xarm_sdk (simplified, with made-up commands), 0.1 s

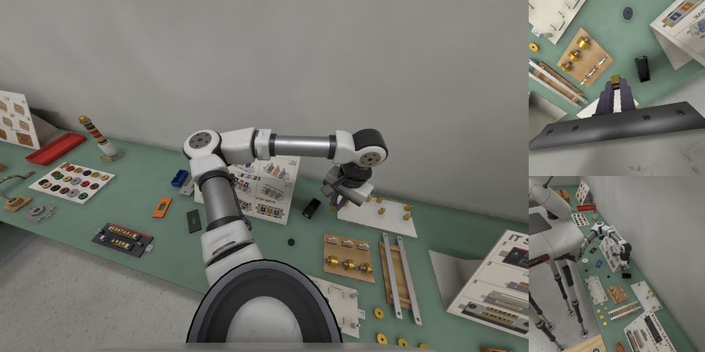R 542 -222 211, 0 -1 -100, 70 72 -1, 12. Base. Head 0 49. Camera 248 0 679, 66 0 -75, 0 -100 0
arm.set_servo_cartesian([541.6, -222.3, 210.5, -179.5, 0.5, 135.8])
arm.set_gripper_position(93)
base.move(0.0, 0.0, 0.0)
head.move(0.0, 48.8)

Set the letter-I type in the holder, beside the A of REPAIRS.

arm.set_servo_cartesian([538.6, -157.3, 213.5, -179.5, 0.5, 145.8])
arm.set_gripper_position(0)
base.move(-0.2, -0.2, 0.0)
head.move(-0.1, 48.8)
